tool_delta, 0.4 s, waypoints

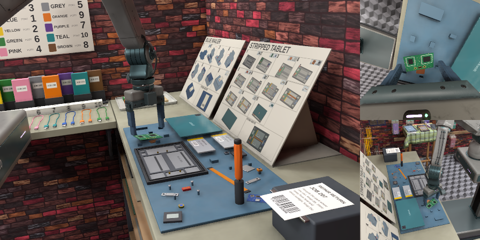R -123 315 1037, 0 100 -1, 80 0 60, 89. Base. Camera 359, -2 28 96, 100 8 0

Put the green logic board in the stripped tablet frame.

R501498526500501501500 B500500500
